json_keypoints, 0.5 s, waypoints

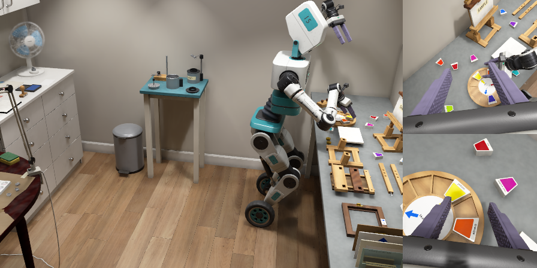R 434 69 836, 46 44 -77, 69 -72 0, 70. L 341 204 1273, 56 -32 -76, -50 -87 0, 70. Base. Camera 303 -2630 1958, -27 85 -45, 95 31 1
{"right": {"points": [379.4, 16.4, 928.7, 402.9, 101.6, 835.9, 465.4, 37.0, 835.8]}, "left": {"points": [274.0, 242.2, 1364.8, 318.9, 164.7, 1273.1, 363.7, 242.7, 1273.2]}, "base": [0.0, 0.0, 0.000]}

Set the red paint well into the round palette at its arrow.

{"right": {"points": [564.9, 131.3, 931.6, 543.4, 207.7, 831.0, 628.5, 178.8, 830.9]}, "left": {"points": [274.2, 242.5, 1364.7, 319.1, 165.1, 1273.0, 363.8, 243.0, 1273.1]}, "base": [-0.1, 0.0, 0.000]}
